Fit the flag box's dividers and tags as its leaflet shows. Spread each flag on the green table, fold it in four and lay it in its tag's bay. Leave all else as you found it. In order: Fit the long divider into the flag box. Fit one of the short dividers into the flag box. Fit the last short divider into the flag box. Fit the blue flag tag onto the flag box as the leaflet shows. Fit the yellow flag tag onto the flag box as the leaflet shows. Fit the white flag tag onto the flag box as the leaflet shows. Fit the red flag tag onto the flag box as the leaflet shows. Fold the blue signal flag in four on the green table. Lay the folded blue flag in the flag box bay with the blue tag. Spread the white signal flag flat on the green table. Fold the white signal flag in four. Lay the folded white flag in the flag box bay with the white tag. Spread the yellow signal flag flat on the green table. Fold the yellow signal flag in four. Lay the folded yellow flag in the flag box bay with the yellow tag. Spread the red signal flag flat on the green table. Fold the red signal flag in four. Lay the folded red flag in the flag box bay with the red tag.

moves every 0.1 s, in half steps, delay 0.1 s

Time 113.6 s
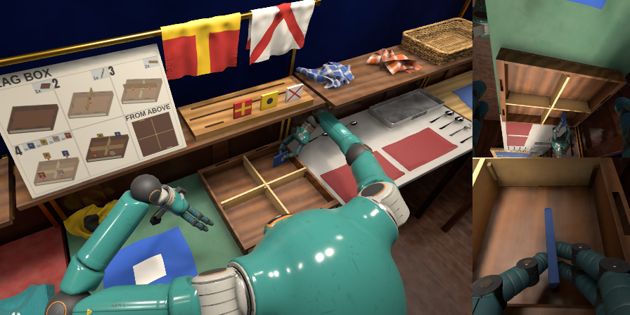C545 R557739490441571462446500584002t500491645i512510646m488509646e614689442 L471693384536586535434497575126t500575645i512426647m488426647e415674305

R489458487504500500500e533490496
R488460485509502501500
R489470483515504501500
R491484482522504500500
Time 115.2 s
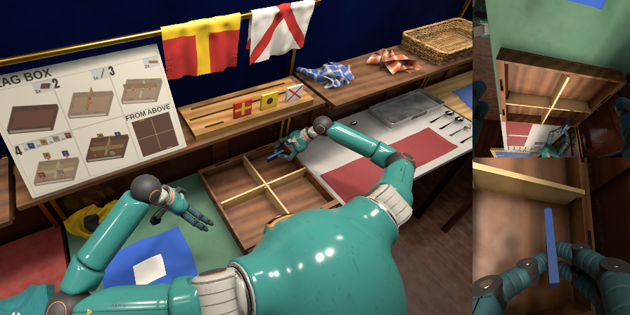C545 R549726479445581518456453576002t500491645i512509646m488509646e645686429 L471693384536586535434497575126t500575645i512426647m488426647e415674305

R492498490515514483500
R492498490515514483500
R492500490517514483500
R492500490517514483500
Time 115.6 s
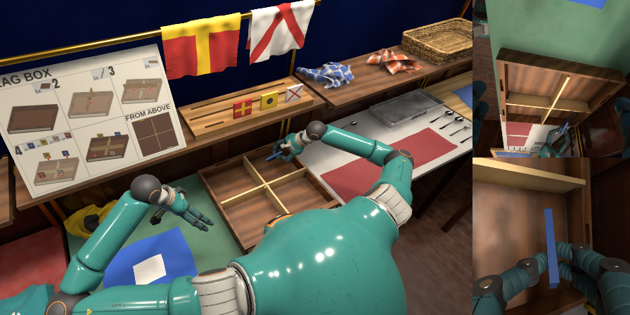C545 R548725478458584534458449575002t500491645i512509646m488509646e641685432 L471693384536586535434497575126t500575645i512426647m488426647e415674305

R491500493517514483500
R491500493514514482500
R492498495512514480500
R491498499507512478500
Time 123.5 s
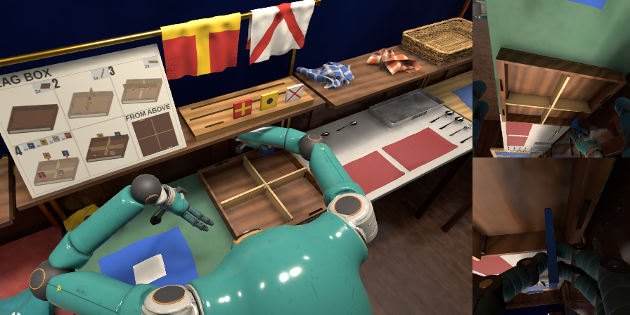C545 R534723490559571538451495587002t500491645i512509646m488509646e566673435 L471693384536586535434497575126t500575645i512426647m488426647e397677322

R494500511
R493498509499500498500
R495500508
R495500510
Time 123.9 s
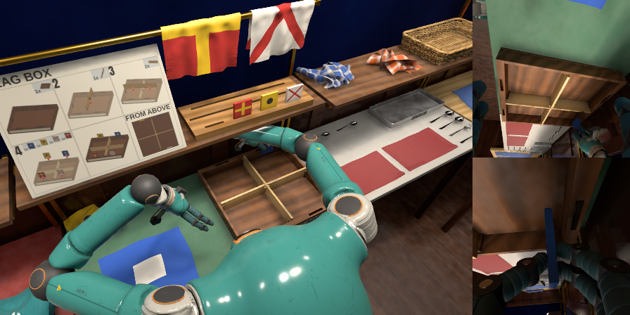C545 R533723492561571537451497587002t500491645i512509646m488509646e562673434 L471693384536586535434497575126t500575645i512426647m488426647e397677322

R495500510
R494500511497500499500
R494500511
R493498509
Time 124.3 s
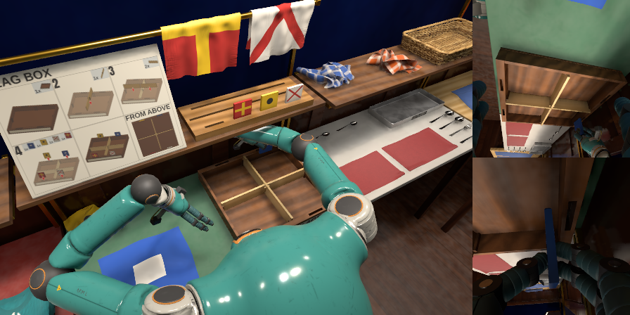C545 R532724494561571536451498587002t500491645i512509646m488509646e559673434 L471693384536586535434497575126t500575645i512426647m488426647e397677322

R493500509
R494500511
R495500510
R495500508499500498500
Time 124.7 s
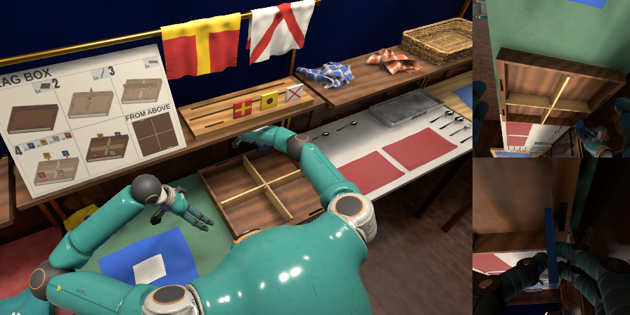C545 R530723496561571536451499587002t500491645i512509646m488509646e556672433 L471693384536586535434497575126t500575645i512426647m488426647e397677322

R495500508
R494500511
R494500511498498501500
hold
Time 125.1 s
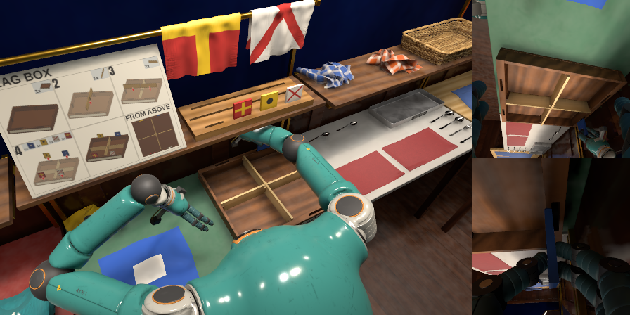C545 R529723498562570535451499587002t500491645i512509646m488509646e551672432 L471693384536586535434497575126t500575645i512426647m488426647e397677322

R499500503500500500500
R500500500
hold
hold
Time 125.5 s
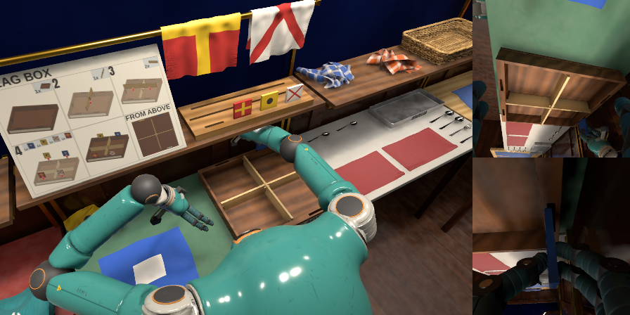C545 R529723499562570535451500587002t500491645i512509646m488509646e551672432 L471693384536586535434497575126t500575645i512426647m488426647e397677322

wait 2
R498500501500498500500
R498500501503498501500
R500502500503498501500
hold
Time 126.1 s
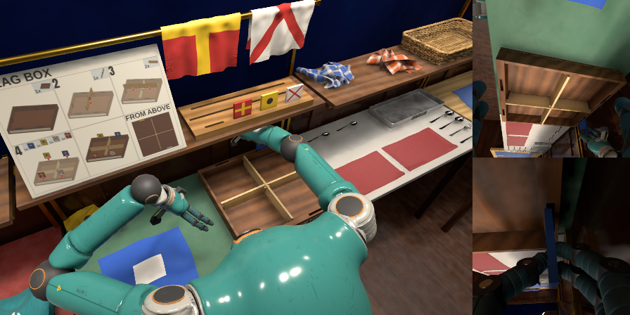C545 R529723499561570537450499586002t500491645i512509646m488509646e552672432 L471693384536586535434497575126t500575645i512426647m488426647e397677322

R501500502502498499500
R499500503503496501500
hold
R500500500501498502500
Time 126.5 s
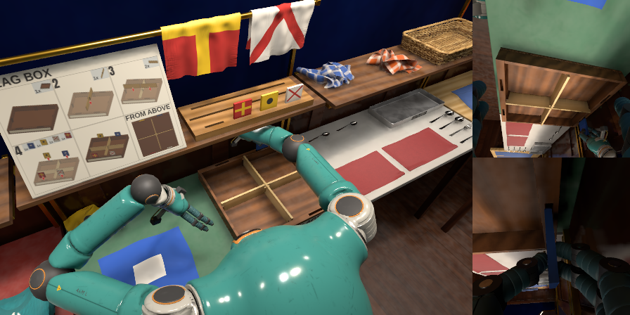C545 R529724499560570539448497585002t500491645i512509646m488509646e554672433 L471693384536586535434497575126t500575645i512426647m488426647e397677322

R500500500503498501500
R500502500
R500504500
R500506500500498500500
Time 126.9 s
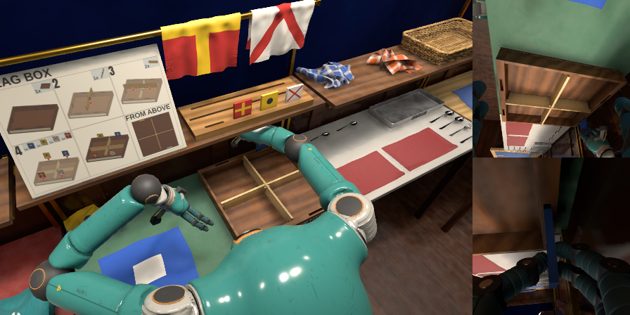C545 R529724499559570540447496585002t500491645i512509646m488509646e555673433 L471693384536586535434497575126t500575645i512426647m488426647e397677322

R500508500
R500508500
R500508500
R500510500
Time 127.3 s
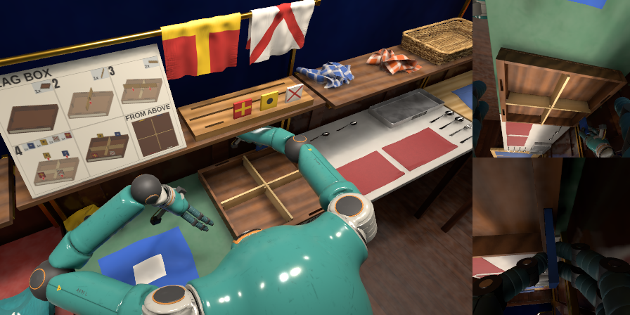C545 R529726499559570540447496584002t500491645i512509646m488509646e555674433 L471693384536586535434497575126t500575645i512426647m488426647e397677322

R500510500
R500510500
R500508500
R500508500
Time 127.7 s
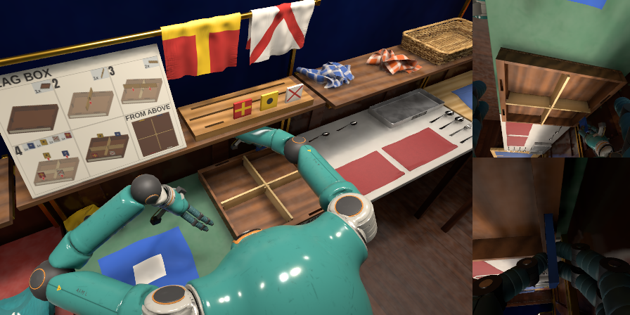C545 R529728499559570540447496584002t500491645i512509646m488509646e554675432 L471693384536586535434497575126t500575645i512426647m488426647e397677322

R500508500
R500510500
R500508500
R500506500
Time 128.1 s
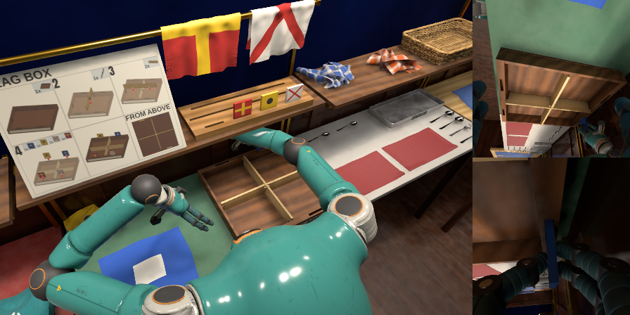C545 R529730499559570540447496584002t500491645i512509646m488509646e554676432 L471693384536586535434497575126t500575645i512426647m488426647e397677322

R500506500
hold
R500504500
hold
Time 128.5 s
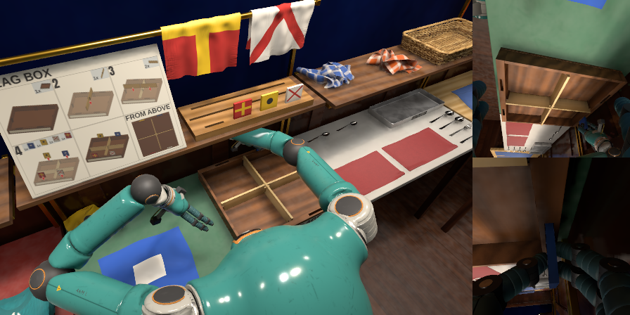C545 R529730499559570541447496584002t500491645i512509646m488509646e554676432 L471693383536586535434497575126t500575645i512426647m488426647e397677322

hold
R500506500
hold
R500508500
R500510500
R500512500
R500514500
R500516500
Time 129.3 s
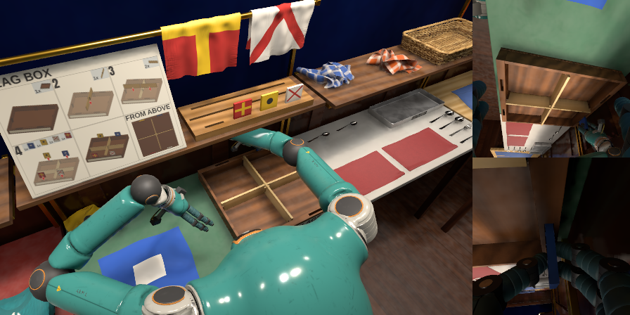C545 R529730499559570541447496584002t500491645i512509646m488509646e553676432 L471693383536586535434497575126t500575645i512426647m488426647e397677322

hold
R501502502500500500500
R500502500t500523487m500476487
hold
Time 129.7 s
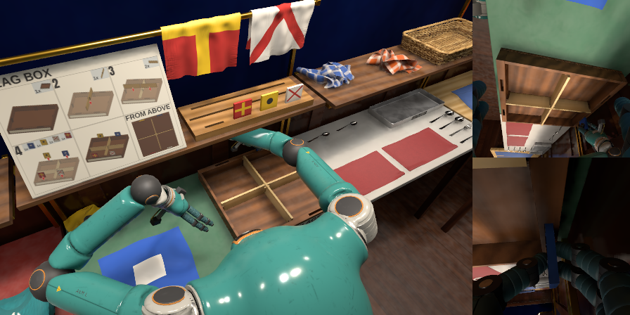C545 R529730499559569541447496584002t500491645i512509646m488509646e554676432 L471693383536586535434497575126t500575645i512426647m488426647e397677322

hold
L500500500
hold
R500502500498500501500t500520489i500481490m500480489
Rt500509496i500492497m500491496
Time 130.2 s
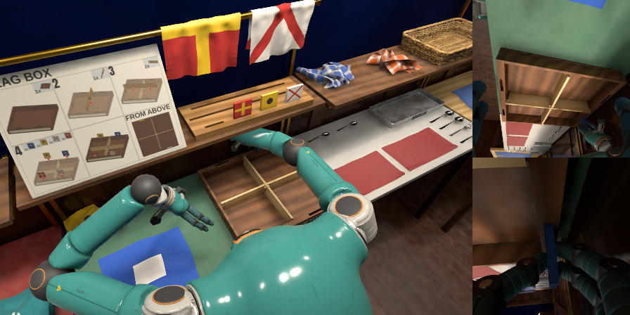C545 R529730499559570541447496584002t500490645i512509646m488509646e554676432 L471693383536586535434497575126t500575645i512426647m488426647e397677322

Rt500499500i500501500m500501500
Rt500499500i500502500m500502500
Rt500498500i500503500m500503500
Rt500497500i500503500m500503500
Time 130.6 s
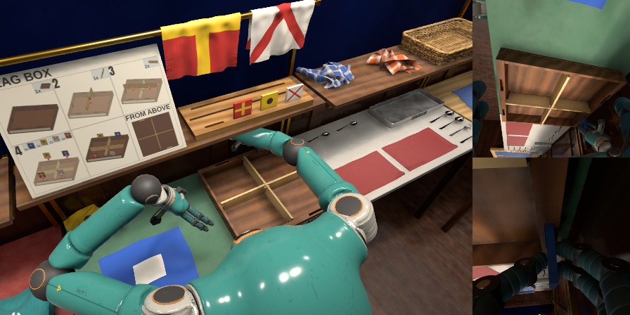C545 R529730499559570540447496585007t500488645i512512646m488512647e554676432 L471693383536586535434497575126t500575645i512426647m488426647e397677322

Rt500490500i500509500m500510500
Rm500508500
Rm500506500
hold
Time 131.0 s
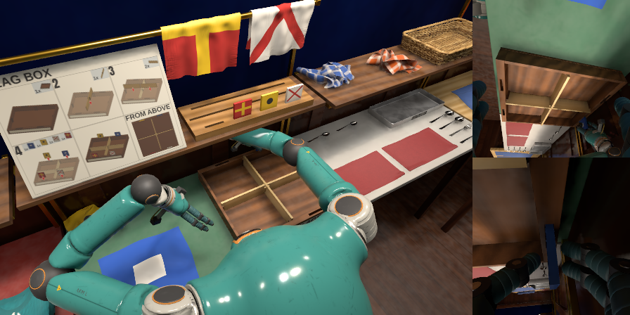C545 R529730499559570540447496585024t500479645i512520647m488520647e554676432 L471693383536586535434497575126t500575645i512426647m488426647e397677322

hold
hold
hold
R486492492t500497500i500503500m500503500
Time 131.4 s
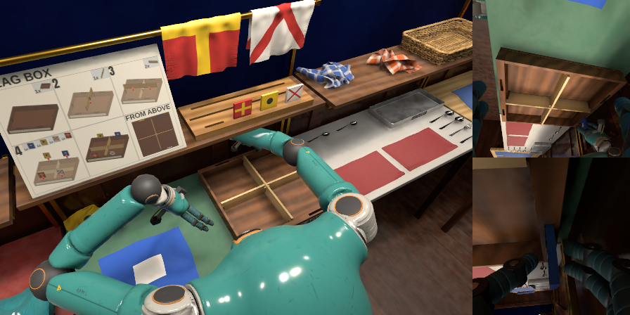C545 R529730499559570540447496585026t500478645i512521647m488521647e554676432 L471693384536586535434497575126t500575645i512426647m488426647e397677322

R472482483
R459474473
R459474466
R482482453503502503500
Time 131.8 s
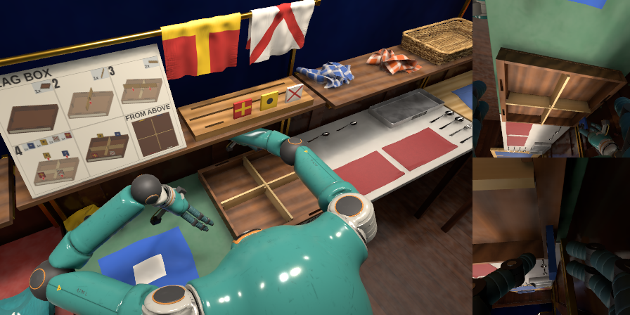C545 R521725493559570541447495584031t500475645i512524647m488524647e550674431 L471693383536586535434497575126t500575645i512426647m488426647e397677322

R512490442507506506500
R532496434507506506500e576498518
R537498430507506508500e574482519
R539498429511506511500e575474516
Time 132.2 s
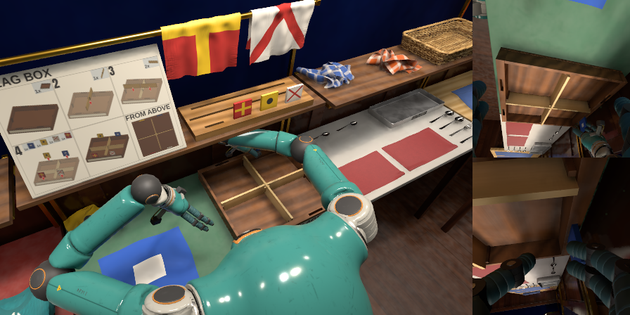C545 R526724481556571543450488585032t500475645i512524647m488524647e564673435 L471693384536586535434497575126t500575645i512426647m488426647e397677322

R539498429512504515500e575470512
R539496429512500519500e573464506
R537496430512498521500e570460503
R536496432512498521500e562456500
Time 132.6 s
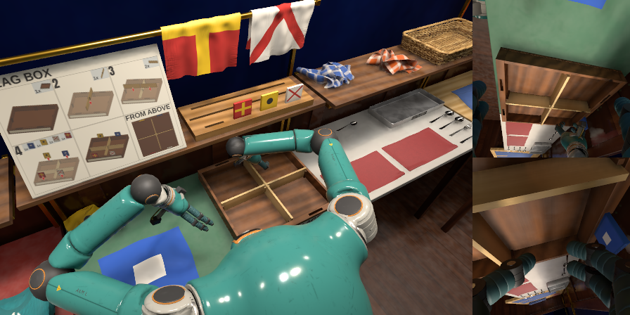C545 R533723466546573551452472583032t500475645i512524647m488524647e580666436 L471692384536586535434496575126t500575645i512426647m488426647e397676322

R533494436509498522500e555454498
R527482449500496523500e555448494
R523478461491494521500e558448490
R519470471486492520500e563454484
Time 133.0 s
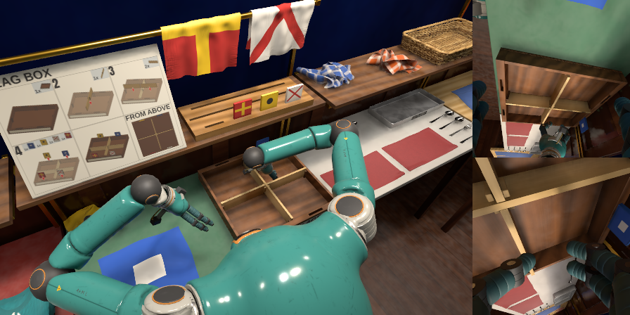C545 R539719455532578554454463581032t500475645i512524647m488524647e592655435 L471693384536586535434497575126t500575645i512426647m488426647e397677322

R518470474485492521500e567464480
R518470476485492523500
R518470474485490523500
R518468474485490521500
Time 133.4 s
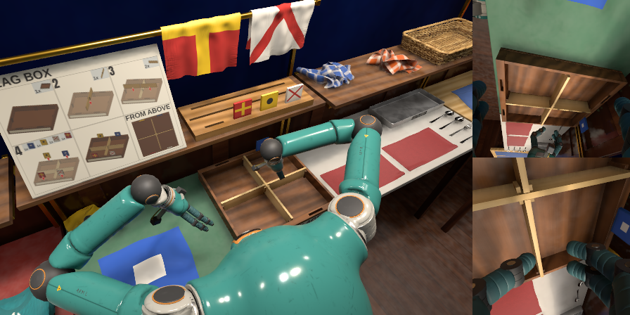C545 R543713449515587546454465582032t500475645i512524647m488524647e607648430 L471693384536586535434497575126t500575645i512426647m488426647e397677322

R518470476485490521500
R518468476485492521500
R517464478485492521500
R515460483482492520500
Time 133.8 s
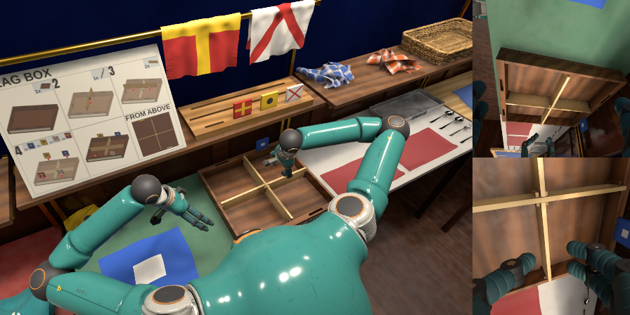C545 R546706443498593536454467583032t500475645i512524647m488524647e622641420 L471693384536586535434497575126t500575645i512426647m488426647e397677322

R512456487481492518500
R513452489481492518500
R513452489481494518500
R513452489479494519500
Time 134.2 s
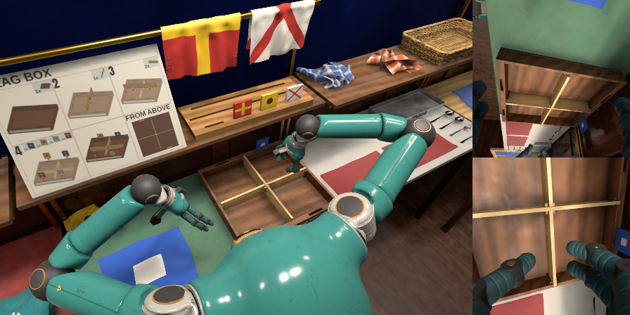C545 R549697440484596522454472584032t500475645i512524647m488524647e631636410 L471693384536586535434497575126t500575645i512426647m488426647e397677322

R513452489479492519500
R513452490481492518500
R513450490481494518500
R513440495482494520500
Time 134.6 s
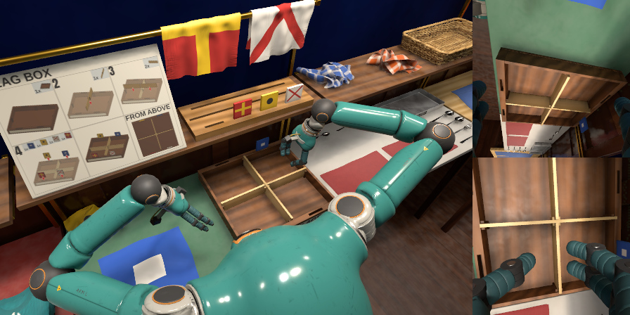C545 R551686437470595507452479585032t500475645i512524647m488524647e637633402 L471693384536586535434497575126t500575645i512426647m488426647e397677322

R513432501482496520500
R515428505482496520500
R515424505482496520500
R516422507482496520500
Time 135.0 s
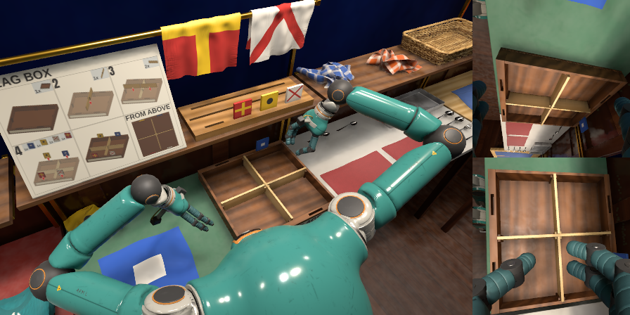C545 R554670438456589493453483586032t500475645i512524647m488524647e640631398 L471693384536586535434497575126t500575645i512426647m488426647e397677322

R516424507482496520500
R512426508483496517500
R505426513484498515500
R496428523487498511500
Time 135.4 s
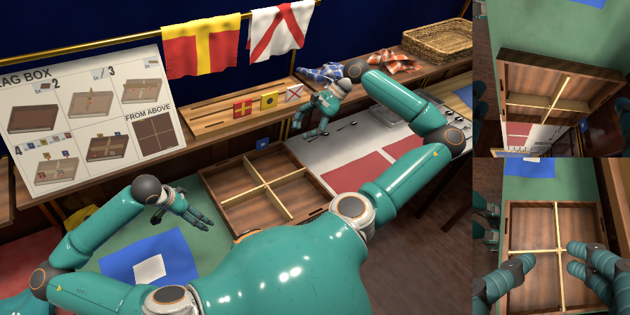C545 R556654439445581481453488587032t500475645i512524647m488524647e638631400 L471693383536586535434497575126t500575645i512426647m488426647e397677322

R490430530488498509500
R487430533490498506500
R487430533491500505500e452492548
R485432534491500505500e447486546
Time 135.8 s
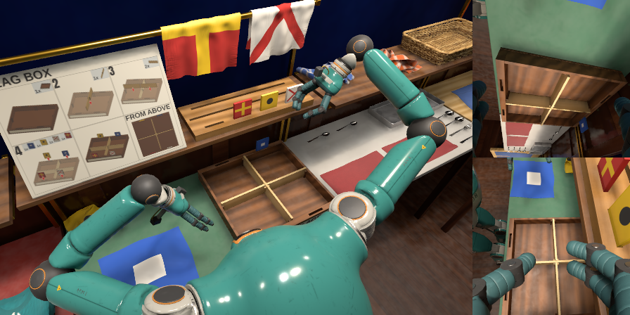C545 R554638446441576475452492588032t500475645i512524647m488524647e629631410 L471693384536587535434497575126t500575645i512426647m488426647e397677322

R484438536491500504500e441486547
R479458551490500502500e431488548
R476478565493500498500
R471492574492500497500
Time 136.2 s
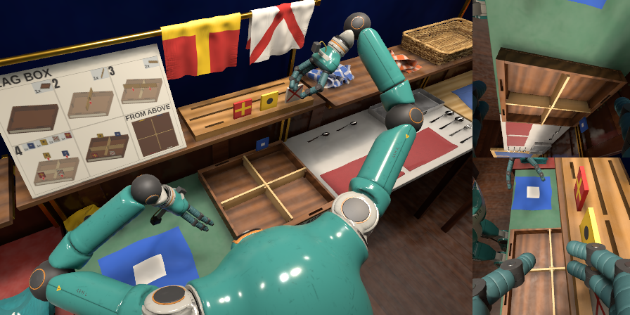C545 R550629457440574469452498588032t500475645i512524647m488524647e615628421 L471693383536587535434497575126t500575645i512426647m488426647e397677322

R469496570492502497500e407478538
R468510549494502496500e433480522
R470518527
R475528508
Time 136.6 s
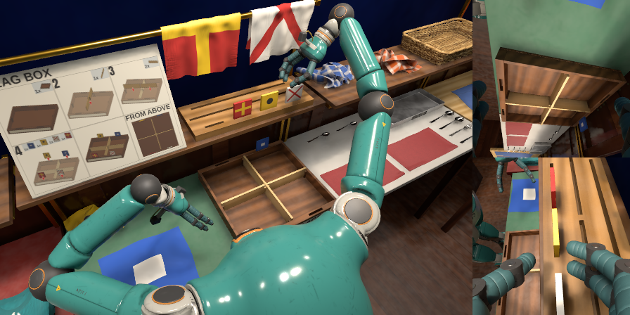C545 R543630467442574466452503588032t500475645i512524647m488524647e599625427 L471693383536587535434497575126t500575645i512426647m488426647e397676322

R481522495
R489514494500502500500
hold
hold
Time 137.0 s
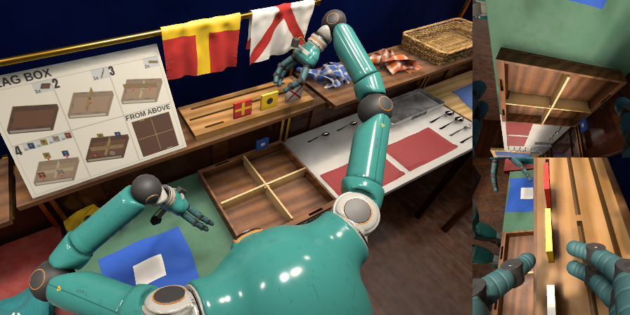C545 R540633466441574467453503588032t500475645i512524647m488524647e601627427 L471693383536586535434497575126t500575645i512426647m488426647e397676322

hold
R497504497t500503500i500497500m500497500
R493510494503500501500t500504499i500497499m500496499
R488514492t500502500i500498500m500498500
R486516491503500501500t500504499i500496499m500496499
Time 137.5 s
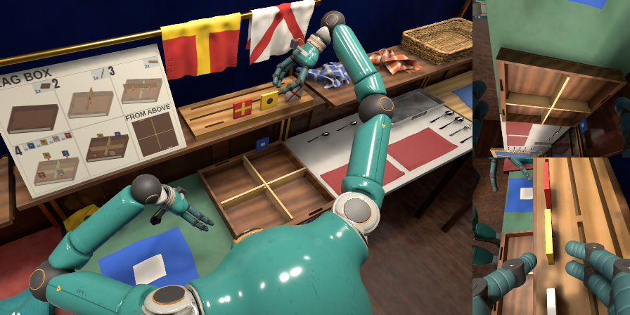C545 R538635465441574468453502588026t500478645i512521646m488521646e603628426 L471693384536586535434497575126t500575645i512426647m488426647e397676322

R484520491t500499500i500501500m500501500
R484520491t500504499i500497499m500497499
R484520491t500499501i500501501m500501501
R486518491
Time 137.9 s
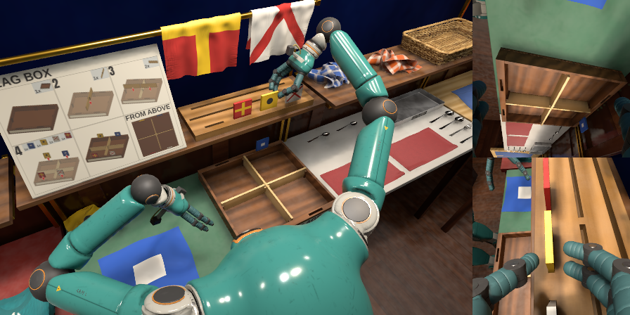C545 R535639463441574468453501588023t500480644i512520646m488519646e606630426 L471693384536586535434497575126t500575645i512426647m488426647e397676322

R488514492
R492510495
R496506500t500499500
R498502501
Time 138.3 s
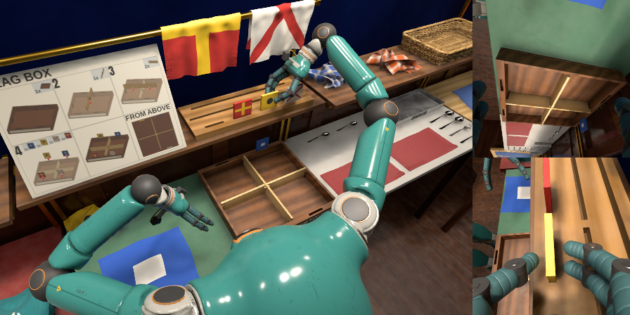C545 R533642462441574468453501588026t500478645i512521647m488521647e607631426 L471693384536586535434497575126t500575645i512426647m488426647e397676322

hold
hold
Rt500505500i500494500m500494500
hold
Ri500494499m500494499
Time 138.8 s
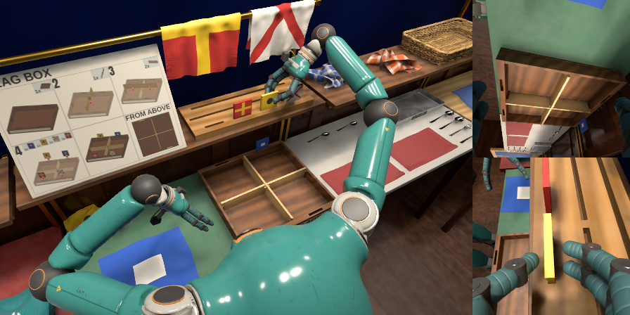C545 R533642462441574468453501588017t500482645i512516647m488516647e607631426 L471693384536586535434497575126t500575645i512426647m488426647e397676322

Rt500505500i500494499m500494499
Ri500495500m500494500
Rt500505500i500496500
Rt500505500i500496500m500495500
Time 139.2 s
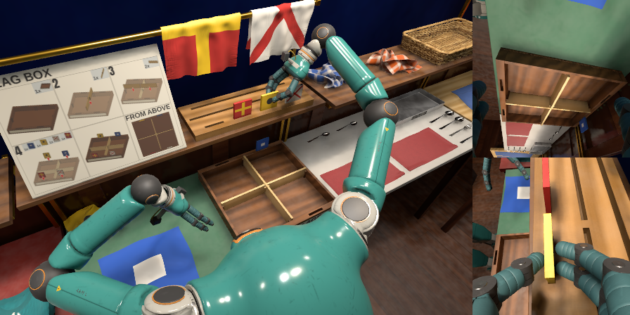C545 R533642462441574468453501588008t500486645i512511647m488511647e607631426 L471693384536586535434497575126t500575645i512426647m488426647e397676322

Rt500505500i500495500m500494500
Rt500501500i500499500m500499500
Rt500510495i500493497m500492496
Rt500521488i500485492m500484491
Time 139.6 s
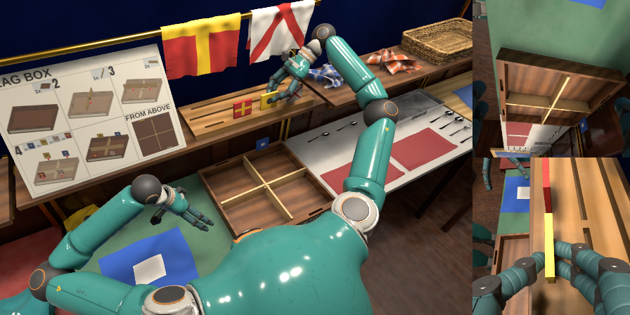C545 R533642462441574468453501588004t500488646i512510647m488509647e607631426 L471693384536586535434497575126t500575645i512426647m488426647e397676322

Rt500527484i500479489m500478488
hold
hold
R500482500
R501464497
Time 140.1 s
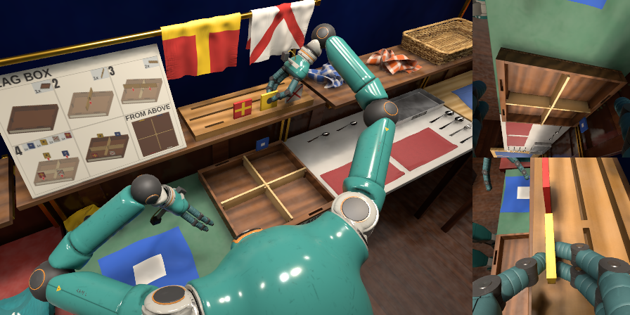C545 R533641462441574468453501588002t500490645i512509646m488508646e606631426 L471693384536586535434497575126t500575645i512426647m488426647e397676322

R507458484503498501500
R514462469503498503500
R524474450506500504500e552492469
R529492435508500505500e574496458
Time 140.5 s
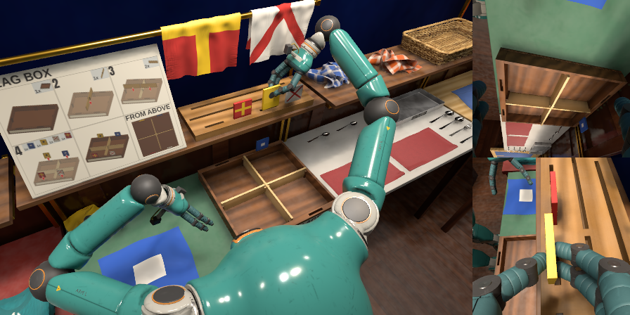C545 R535633458440574469452498588002t500490645i512509646m488508646e610628423 L471693384536586535434497575126t500575645i512426647m488426647e397676322

R528506427508498505500
R522516429508498505500
R510536438
R500550444503498503500
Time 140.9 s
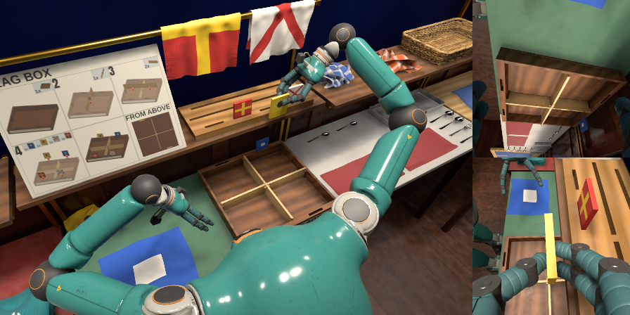C545 R540635443438574474452490587002t500490645i512509646m488508646e626630413 L471693383536586535434497575126t500575645i512426647m488426647e397677322

R495560448503498503500
R494562451505498502500
R491564461
R488568470503500501500
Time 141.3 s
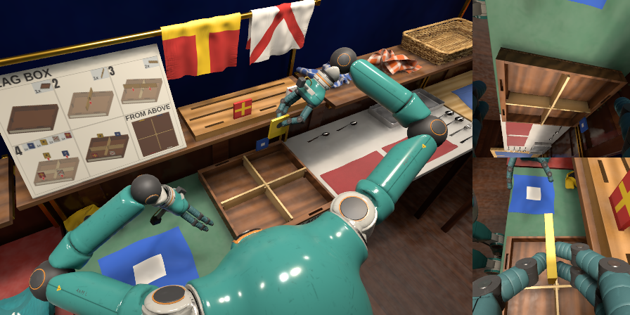C545 R539648432437573476451487586002t500490645i512509646m488508646e634631405 L471693384536586535434497575126t500575645i512426647m488426647e397677322

R485574482
R485576489
R484578491503500501500
R484578491
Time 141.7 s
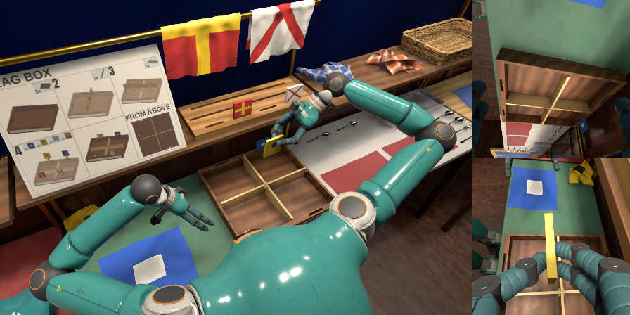C545 R536664428436573476451486586002t500490645i512509646m488508646e636632403 L471693384536586535434497575126t500575645i512426647m488426647e397677322

R484578491
R484578491
R482578492503500501500
R481576495
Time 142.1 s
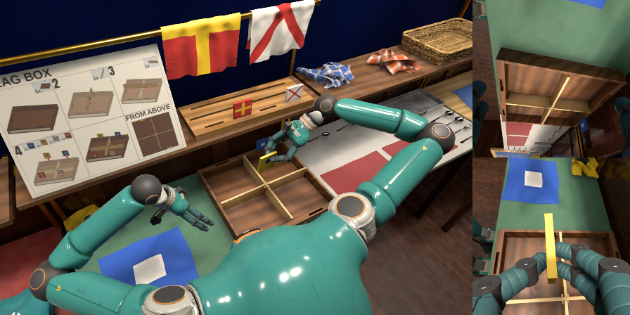C545 R532681426436573477451485586002t500490645i512509646m488508646e636635405 L471693384536586535434497575126t500575645i512426647m488426647e397677322

R475572508
R470568522
R467566532e463524544
R466564535e463522542
